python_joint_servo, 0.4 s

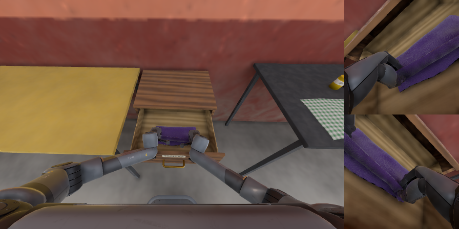R joints 7 25 -51 82 -13 -48 66, 499 -128 36, -1 -2 -100, 100 -1 -1, 1, tips 17 43 121, 25 59 124, 6 61 124, -13 55 121. L joints 24 31 -71 78 -5 -47 83, 519 91 37, -1 0 -100, -100 3 1, 0, tips 16 -43 121, 25 -59 124, 6 -59 125, -13 -53 121. Torso joints 687. Base. Head 0 53. Camera 125 0 823, 61 0 -80, 0 -100 0
right.servo_j([0.129, 0.439, -0.886, 1.428, -0.226, -0.830, 1.144])
right.gripper.move(0.001)
right.move_thumb(0.017, 0.043, 0.121)
right.move_index(0.025, 0.059, 0.124)
right.move_middle(0.006, 0.061, 0.124)
right.move_ring(-0.013, 0.055, 0.121)
left.servo_j([0.418, 0.537, -1.245, 1.367, -0.090, -0.823, 1.447])
left.gripper.move(0.000)
left.move_thumb(0.016, -0.043, 0.121)
left.move_index(0.025, -0.059, 0.124)
left.move_middle(0.006, -0.059, 0.125)
left.move_ring(-0.013, -0.053, 0.121)
torso.move(0.687)
base.move(0.000, 0.000, 0.000)
head.move(-0.001, 0.920)

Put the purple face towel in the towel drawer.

right.servo_j([0.156, 0.446, -0.888, 1.450, -0.109, -0.895, 1.075])
right.gripper.move(0.009)
right.move_thumb(0.017, 0.032, 0.123)
right.move_index(0.025, 0.062, 0.124)
right.move_ring(-0.014, 0.062, 0.121)
left.servo_j([0.446, 0.543, -1.247, 1.387, 0.040, -0.855, 1.372])
left.gripper.move(0.007)
left.move_thumb(0.017, -0.034, 0.124)
left.move_index(0.025, -0.060, 0.125)
left.move_middle(0.006, -0.060, 0.125)
left.move_ring(-0.014, -0.061, 0.121)
head.move(0.000, 0.919)
